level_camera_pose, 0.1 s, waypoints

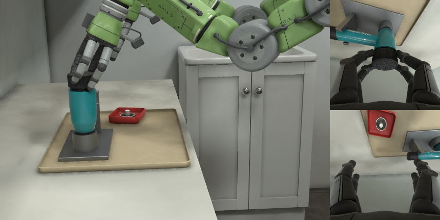R -152 180 1309, -44 90 -1, 2 0 -100, 126, tips 18 -75 147, 18 74 146, -18 74 147, -18 -74 146. L -185 209 1059, -45 88 -11, 24 0 -97, 43, tips 18 29 146, 18 -29 146, -18 -29 146, -18 29 146. Base. Camera 384, -1 26 97, 100 2 0
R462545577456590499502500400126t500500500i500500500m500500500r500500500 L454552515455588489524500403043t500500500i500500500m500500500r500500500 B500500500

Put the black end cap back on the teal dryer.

R462545577456590500502500400126t500501500r500501500 L454553515453588498504500400028t499475491i503538484m502538483r503461483
